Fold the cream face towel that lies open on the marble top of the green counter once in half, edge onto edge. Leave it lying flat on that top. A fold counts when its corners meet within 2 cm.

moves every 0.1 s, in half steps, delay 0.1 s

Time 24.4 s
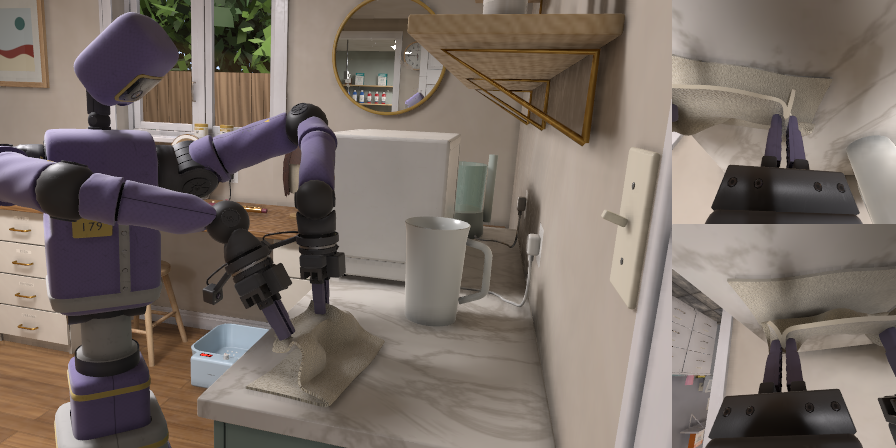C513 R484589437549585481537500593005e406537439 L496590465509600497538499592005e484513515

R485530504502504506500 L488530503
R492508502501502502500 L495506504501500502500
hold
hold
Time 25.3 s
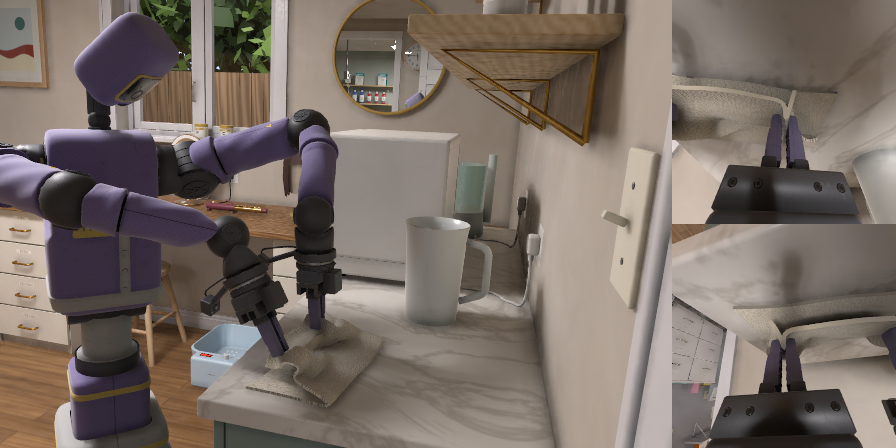C513 R483594437545587480540500592005e406539440 L495595466507600498539499592005e485515513

R512454497493498481500 L514450492495504491500
R519448493492494479500 L520446490495502491500
R524448489492492479500 L526446489495502491500
R531462485491488475500 L534460486498502492500
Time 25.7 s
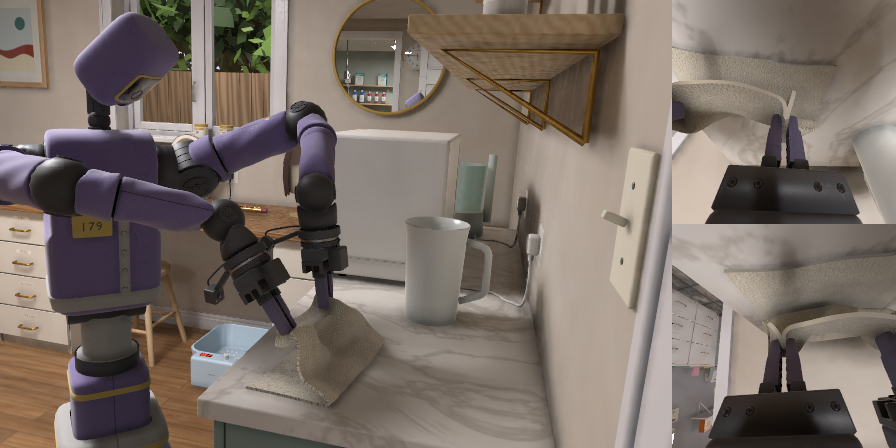C513 R486583436557578476538500592005e404534438 L499584463514599493542500591005e483512516

R537480483491486474500 L539478485498500494500
R539500483491486474500 L539498483496500495500
R533514485493488475500 L535514484
R520528490495492483500 L522526490
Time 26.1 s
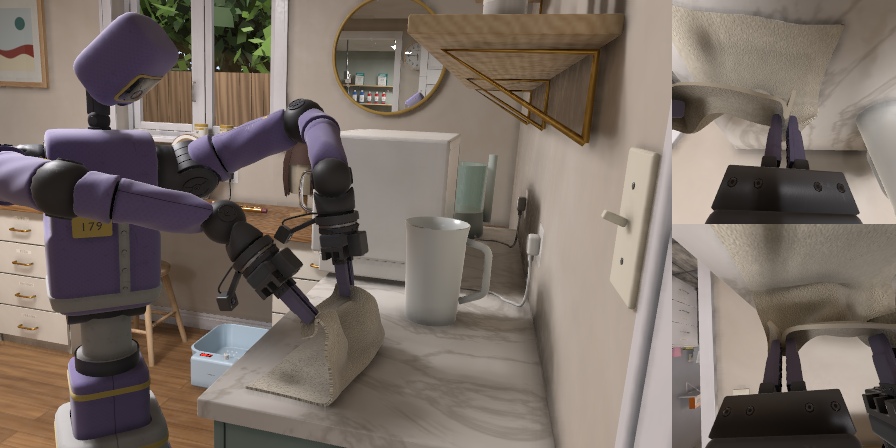C513 R495579432573565478529500596005e405537439 L508579459518598491543500590005e483512514

R507534496497496490500 L510530497
R498520501498498494500 L502518499
hold
hold
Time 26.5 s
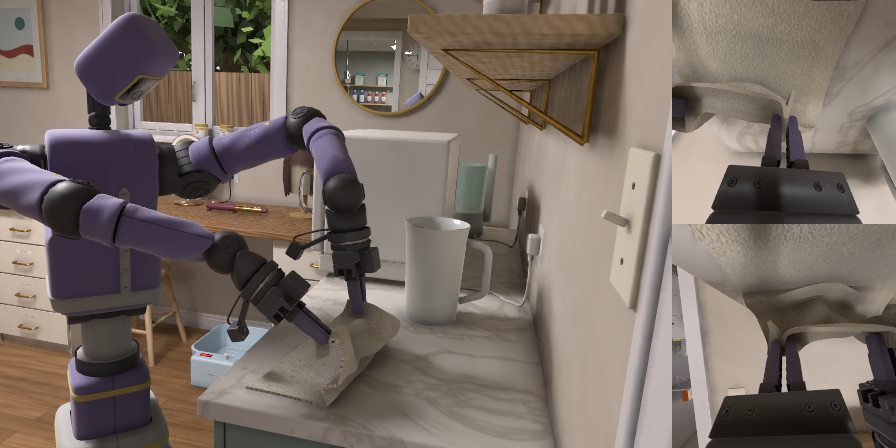C513 R500585430579557480525500597005e406543441 L512585457518598491543500590005e484515510

hold
L497498503
hold
R491498505
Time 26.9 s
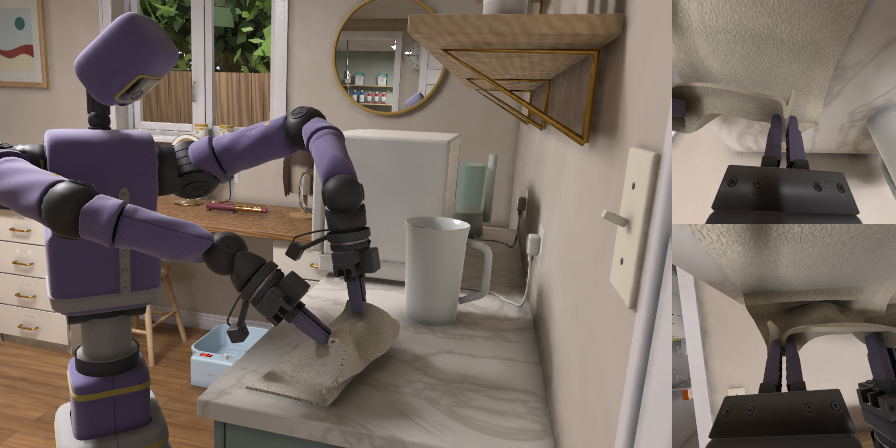C513 R499585430579557480525500597005e406543441 L512585457519598491543500590005e484515510

hold
R491498505
hold
hold
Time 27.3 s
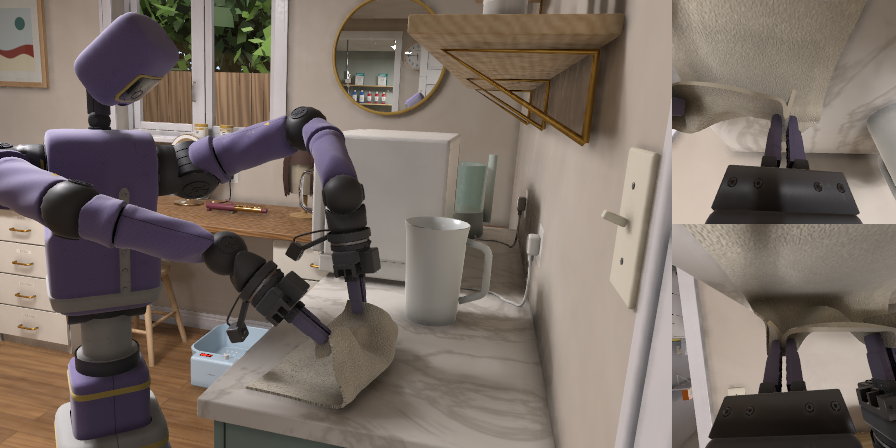C513 R499585430579557480525500597005e406543441 L512585457519598491543500590005e484515510

hold
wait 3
R479500508502504508500 L484500509
R466502514504508515500 L471502514502500501500
R458504520505508519500 L463506517504500505500
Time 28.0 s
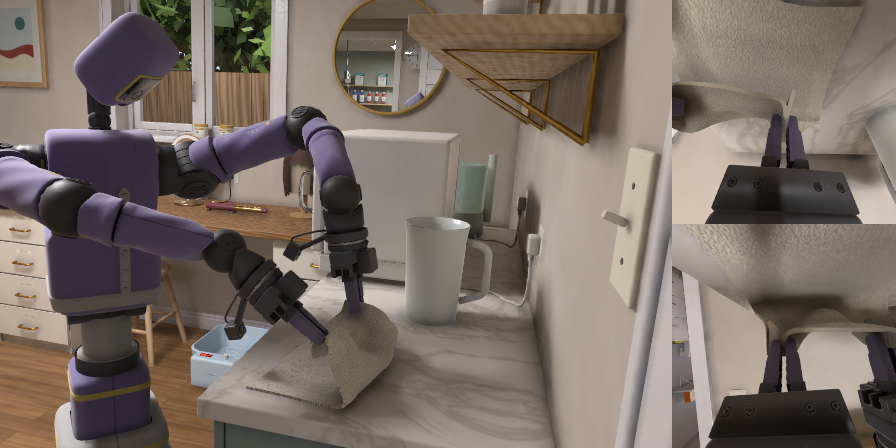C513 R497585431576561479527499596005e406543440 L510585458518598491543500590006e484514511

R455508519506510523500 L460512520504502507500
R457514518508512529500 L458516520505502509500
R457520518511514530500 L460520520505500509500
R459524516512512528500 L464526518505500509500
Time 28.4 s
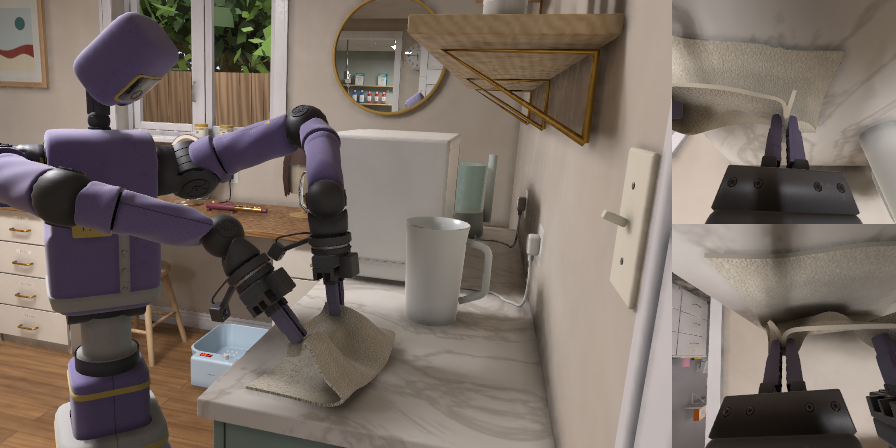C513 R489588435562575477535500594005e405539438 L502588462513599494544500590005e484514514

R464526514511510526500 L469528517505500509500
R472526512508508521500 L477526513
R479522508506506515500 L482524511503500503500
R487512504 L488514508
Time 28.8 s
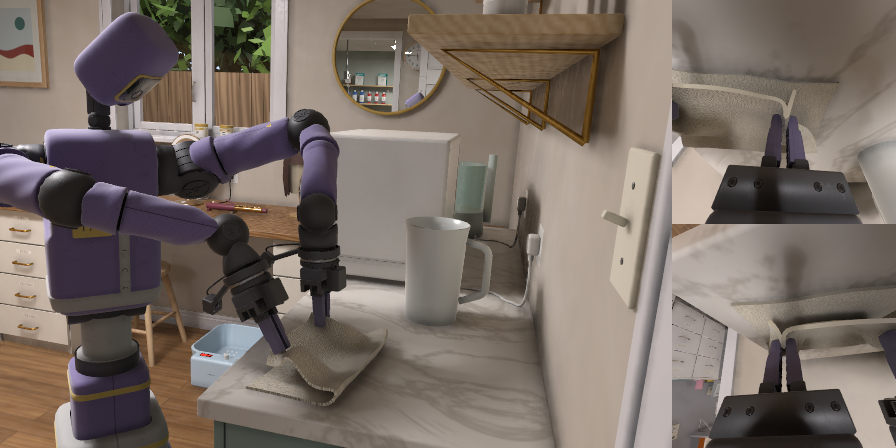C513 R483594437546586479542500591005e406539440 L497595465508600497543500590005e485516513

R492502502501502502500
hold
hold
hold
L496498501
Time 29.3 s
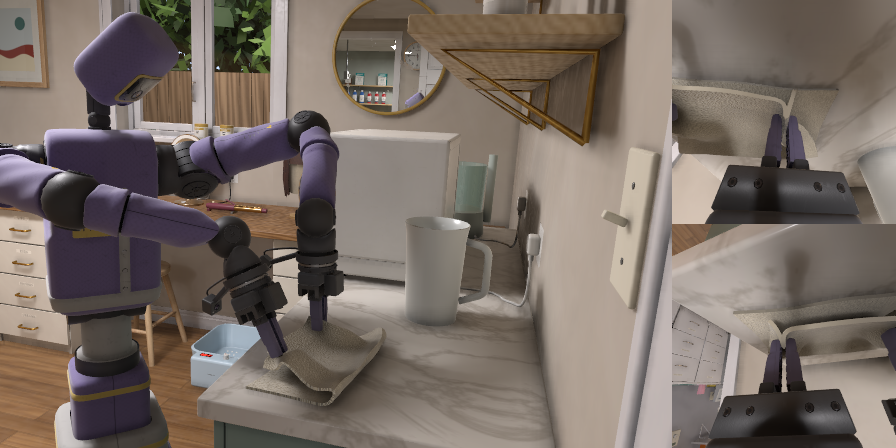C513 R482595437544587479543500590005e407540441 L496596465507600497543499590005e485516513

R496498501
R498498499
hold
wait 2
R492506502 L495508504498498501500
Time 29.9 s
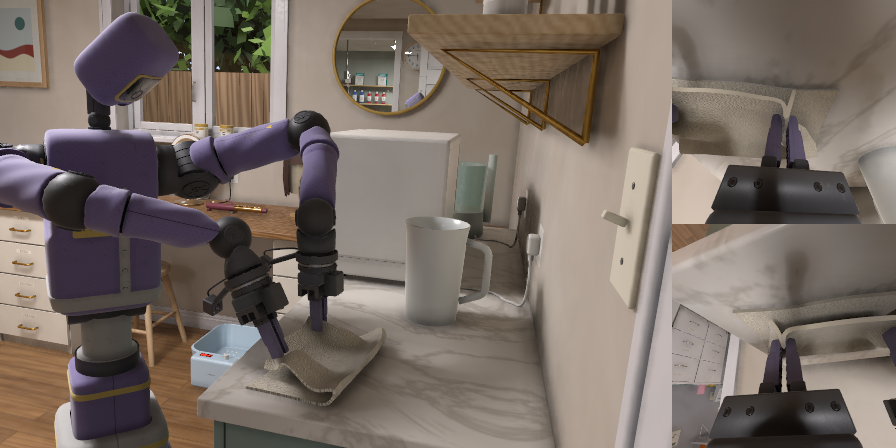C513 R483595437544587479543500590005e407540441 L496596465507600497543499590005e485516513

R492516502500498500500 L495518504
R495518504 L494518502500498500500
R497516505 L493516498
R498514507 L495514497
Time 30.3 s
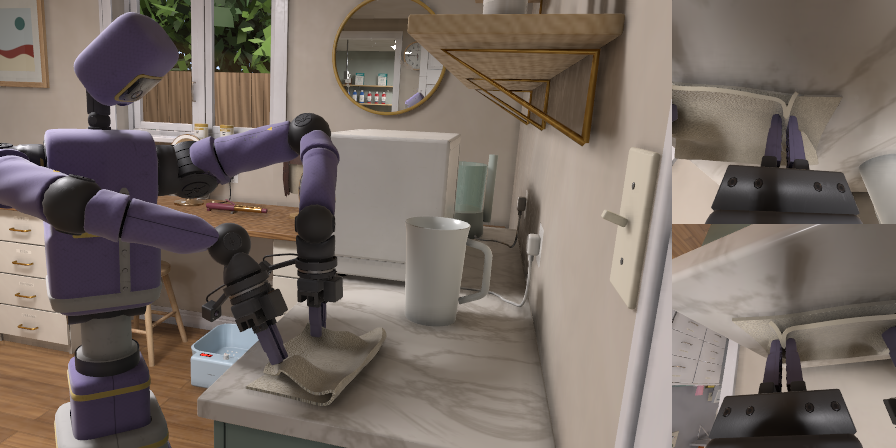C513 R482598437544588479542500591005e407542441 L496599465506600497542500591005e486518512

R498510507 L495510497
R496506507 L495506497
R495504504500500500509 L496504501500500500509
R493500498 L497500505
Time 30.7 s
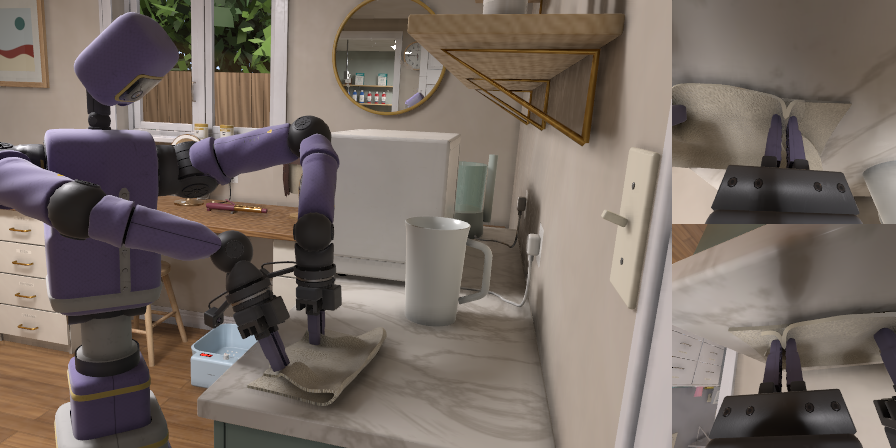C513 R483601438544588479542500591005e408544443 L495602464506600497542500591005e486519509

R490498494500500500518 L500500508500500500518
R490498493 L501500512
R492498492500500500510 L501498512500500500512
R492498492 L501500512
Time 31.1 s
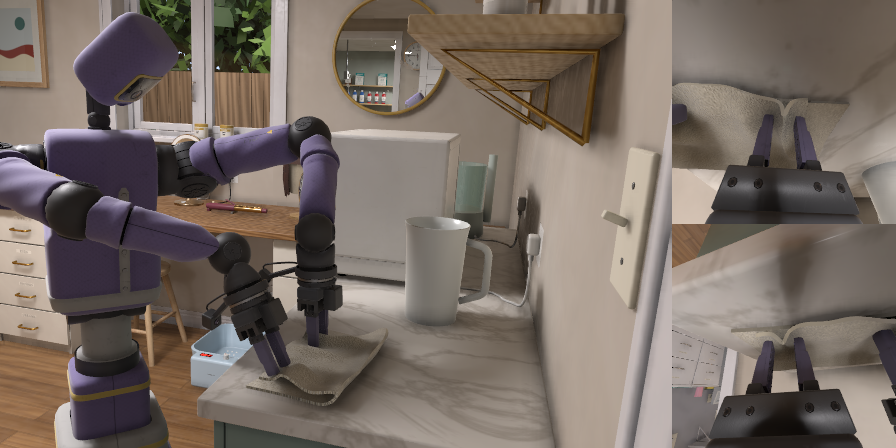C513 R482601437544588480542500591023e407544442 L496602466506600497542500591023e486519511

R489498491499500498510 L501500512500500500509
R489498491 L501500512
R490498493500500500500 L501502510
R489498489 L500504508
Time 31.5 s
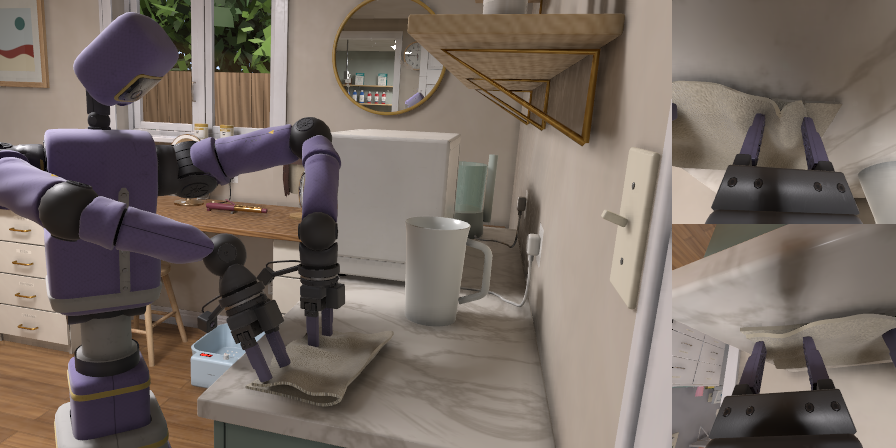C513 R481601435544587480542500591043e406544440 L497602468506600497542500591042e486519513

R487498485
R486498481 L497504505
R485500477
R485500475
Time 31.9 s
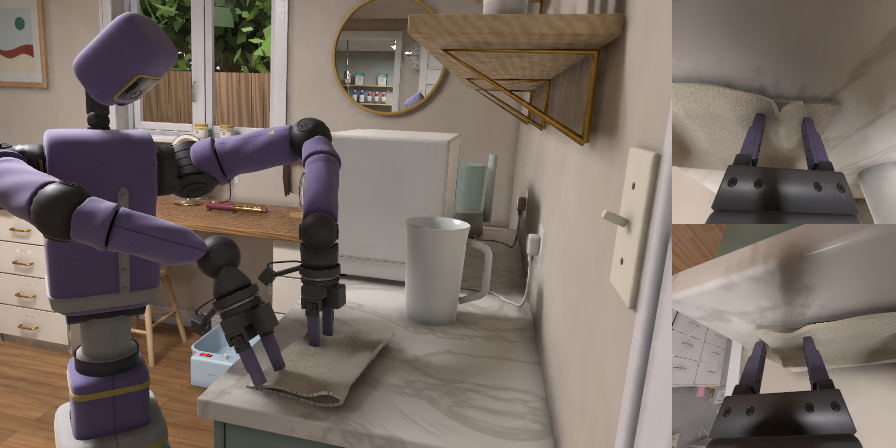C513 R479601431544587480542500591043e404544438 L497603468506600497542501591042e486520513

R483498476
R483498478500500500497
R487498485 L497502505
R492502492 L498498507
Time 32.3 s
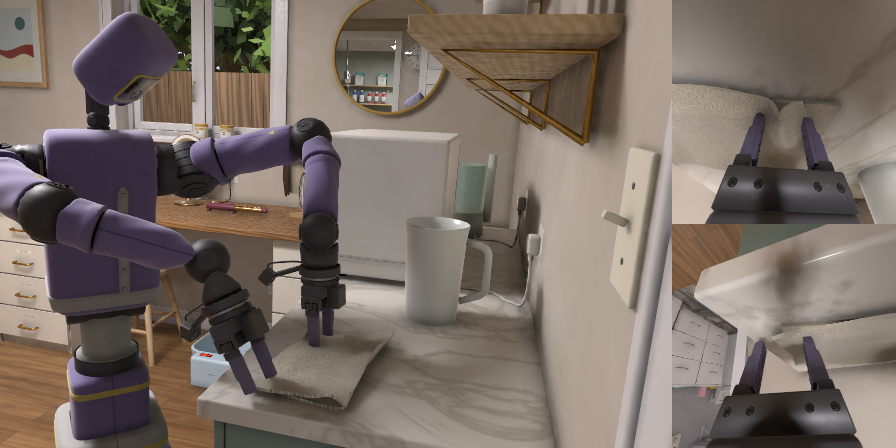C513 R477601425544587480542500591043e401544435 L497603468506600497542501591042e486520514

R496504499 L500496508
L502498516502500501500
R494500502 L506500521503500503500
L510500528504500507500
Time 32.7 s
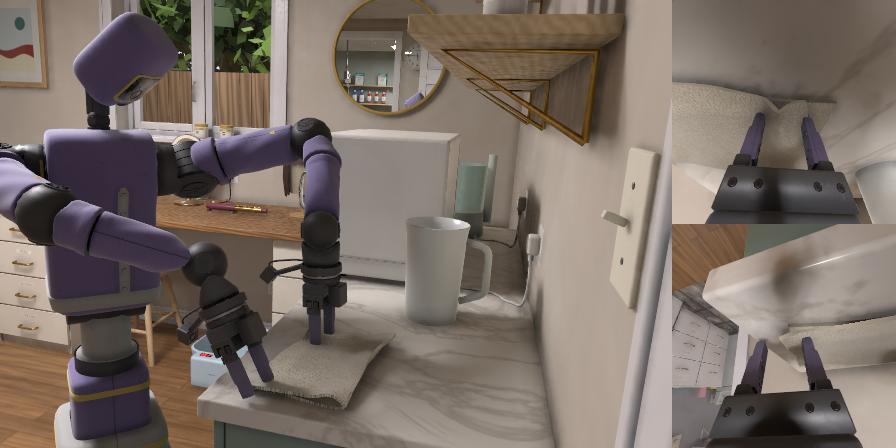C513 R476602424544588480542500591040e401544435 L498602470505600497542500591042e487520515

R496500499498500501503 L513500538505500509500
L514500544504500507500
L514500542504500507500
L512498534506500507500
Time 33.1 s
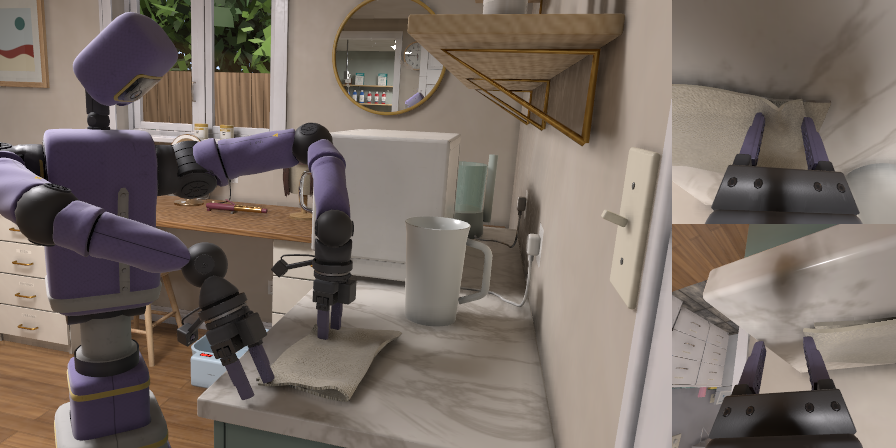C513 R476602424544588480542500591043e401544435 L501602477499600499542501591042e487523522

R494498502 L508498529505500505500
L505498517
hold
hold
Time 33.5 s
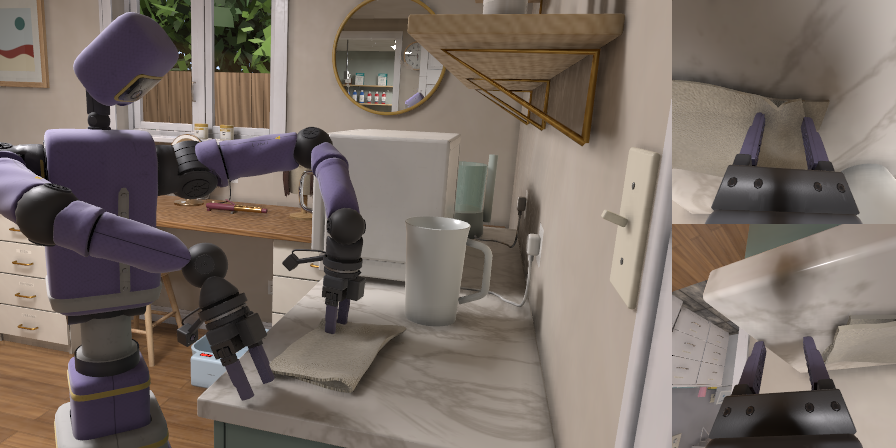C513 R476602424544588480542500591043e401544435 L503602482495600502542500591042e487525526

hold
R500484516
R506472536499502498500
R513478553
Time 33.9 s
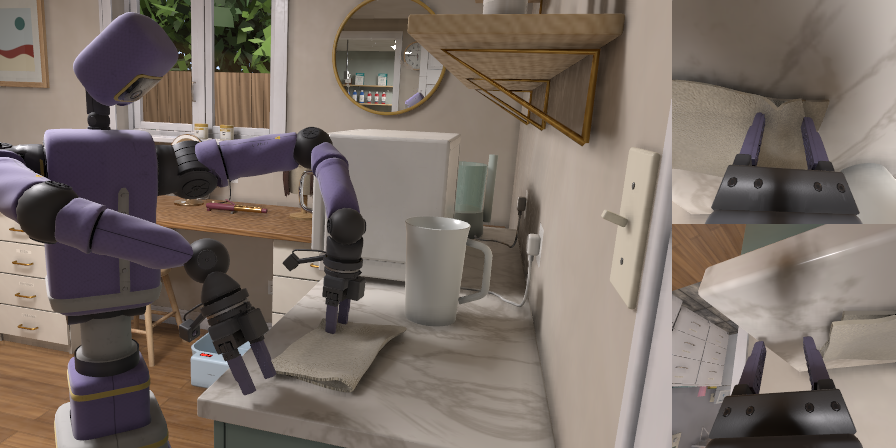C513 R477600426544587480542500591043e401543435 L503602482495600502542500591042e487525526

R515492562499500496500
R514508556
R509518541
R502512522
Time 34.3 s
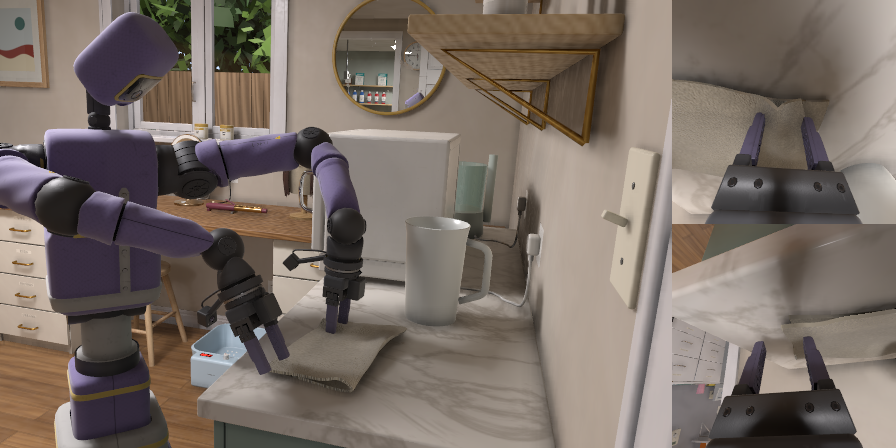C513 R481600438545587479542500591043e405542439 L504602482495600502542500591042e487525525

hold
hold
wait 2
R496500501
hold
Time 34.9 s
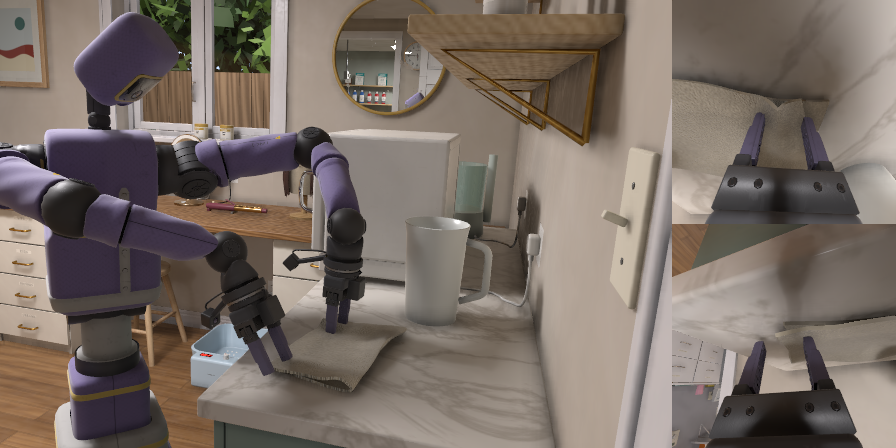C513 R482601440546586479542500591043e406543441 L504602482495600502542500591042e487524525

R496500501
R496500501
R496500501
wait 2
R496500501
hold
R496502501
hold
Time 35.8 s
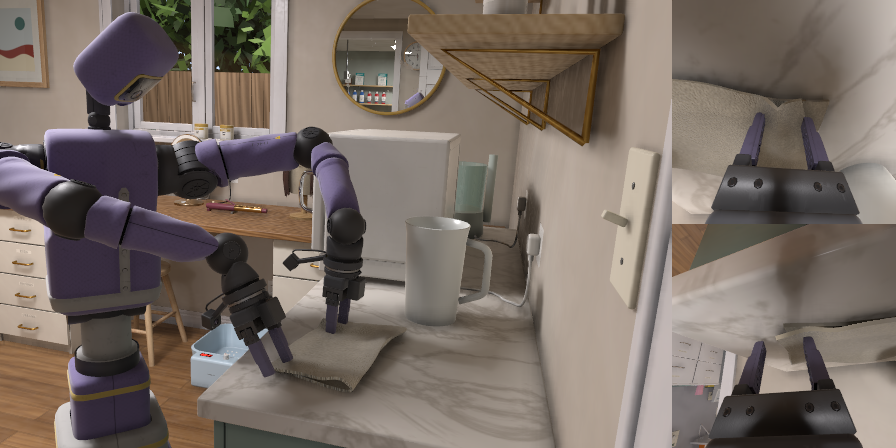C513 R482602440546587479542500591043e407544441 L504602482495600502542500591042e487524525

hold
R498500501
R498502501
hold
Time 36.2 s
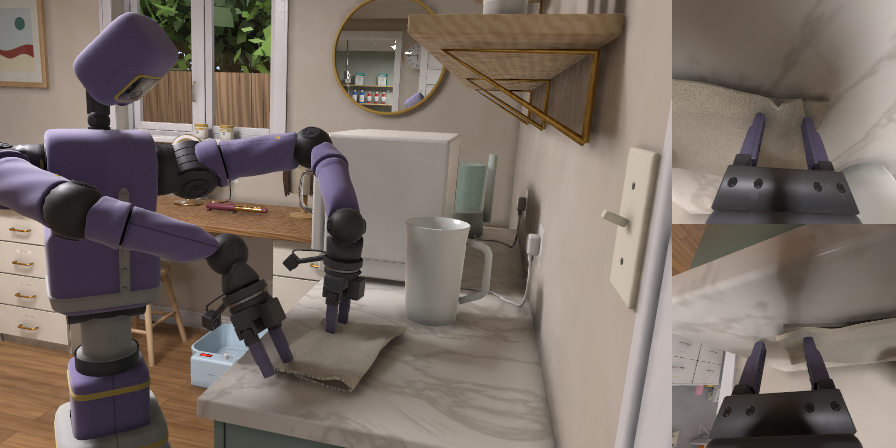C513 R482602440546587479542500591043e407544442 L504602482495600502542500591042e487524525

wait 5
L497500503
L499500511
R498502501 L503500518
L506500523
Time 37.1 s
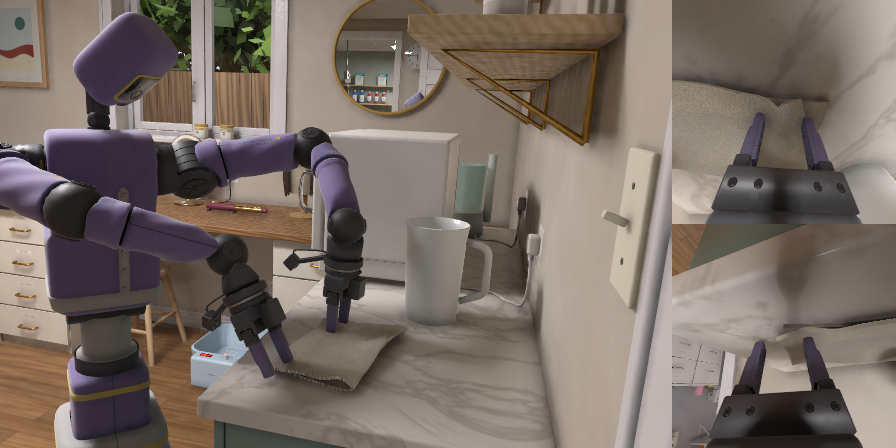C513 R482602440546587479542499591043e407544442 L504602483495600502542500591042e487525526

L509500526
R496502499 L510500528
L511500532
L510500535
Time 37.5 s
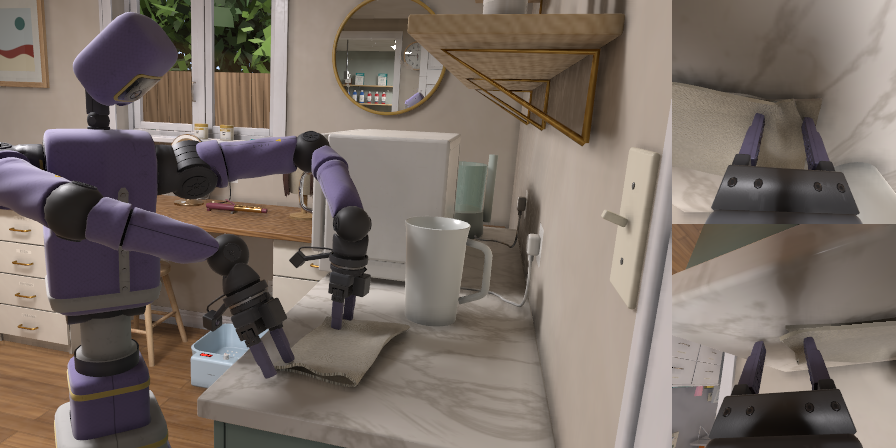C513 R482602440546586480542499591044e407544442 L506602487495600501542501591043e486527531

L509500533
R495502497 L508500529e497506511
L505500526e498502507
hold
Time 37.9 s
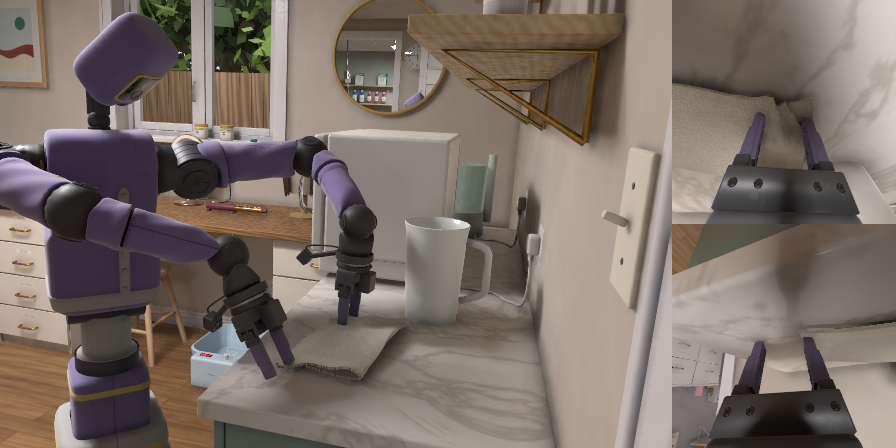C513 R483602440546586480542499591044e407545442 L509602493495600501542501591042e485530535

R496502499
L496498507
hold
R496502501
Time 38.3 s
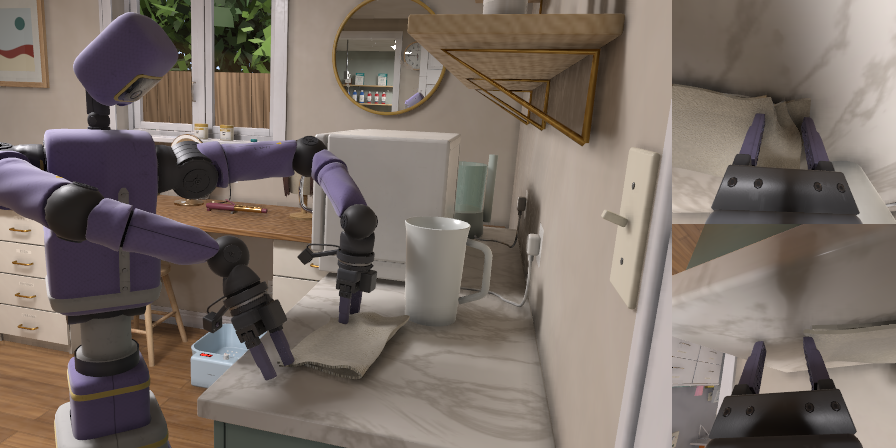C513 R483603439546586479542499591043e407545442 L509602494495600502542501591042e485530536

hold
R496502501
L493500498
R496504501 L489500491
L486498487
L486498485
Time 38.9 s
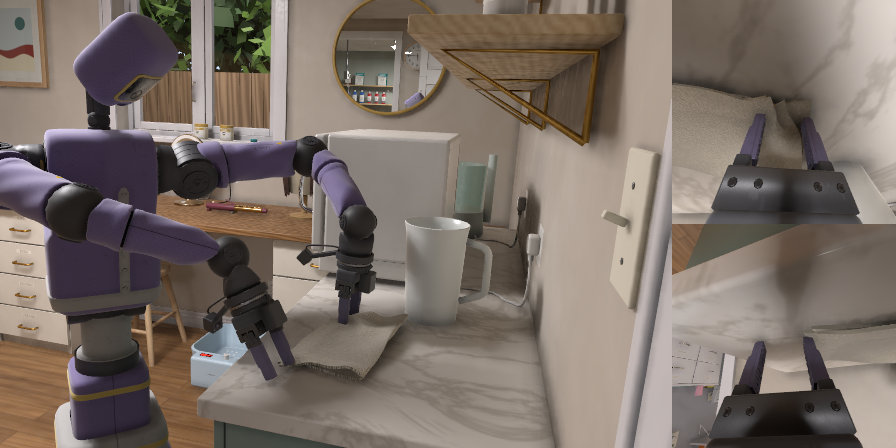C513 R483603439546586479542499591043e407545442 L509602492495600502542500591041e485530535

L489494489
L490488493
L493482496
L496478501
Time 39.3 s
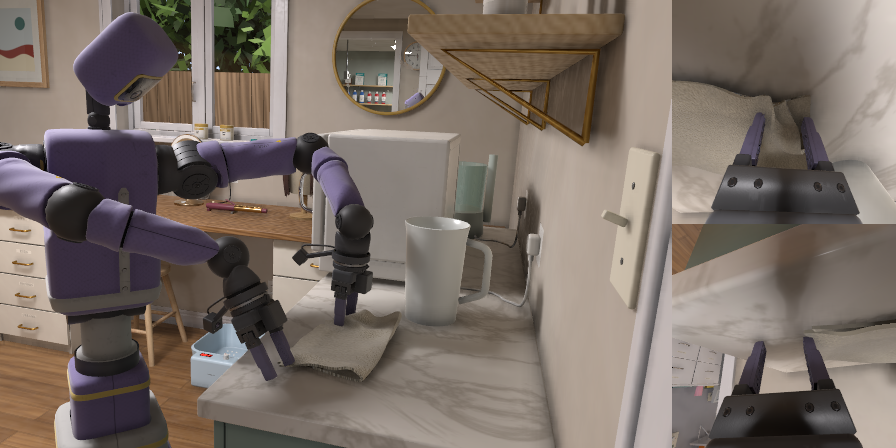C513 R483603439546586480542499591043e407545442 L507601489495600502542500591042e486528533

L497478505
L497480505
hold
hold
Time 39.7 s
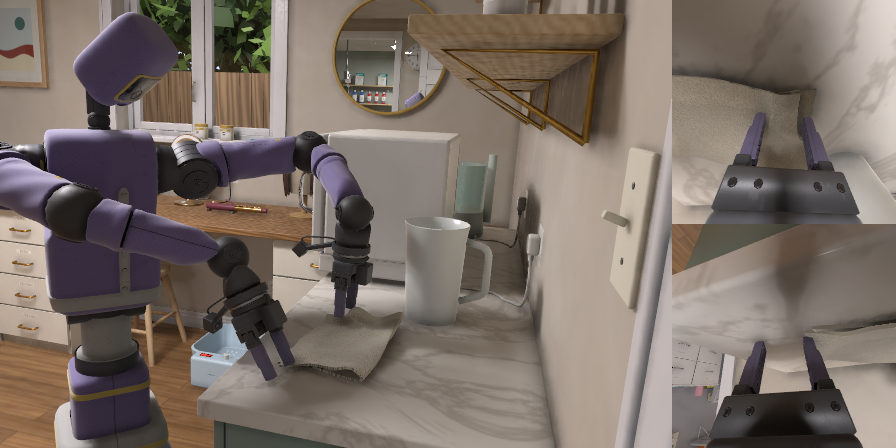C513 R483603439546586480542499591043e407545442 L507597489495600502542500591042e485527534

hold
hold
hold
hold
L495496505500500500486
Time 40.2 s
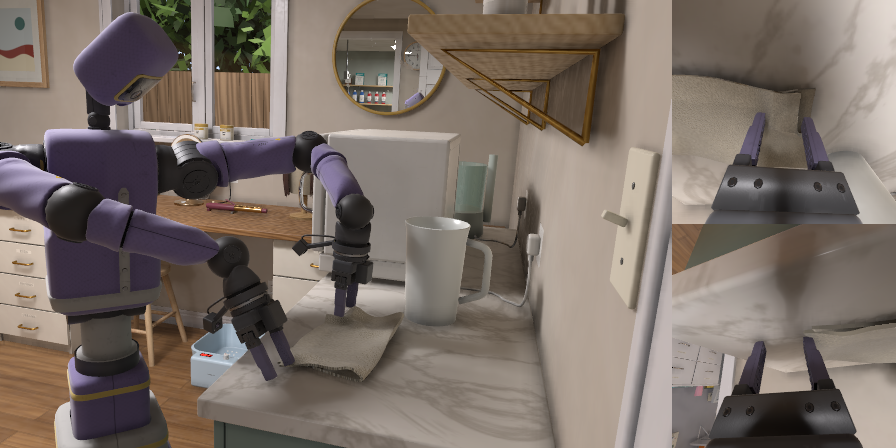C513 R483603439546586480542499591043e407545442 L507597489495600502542500591042e485527534

L491496513
L486496516e495516520
Le497516513
L493498506
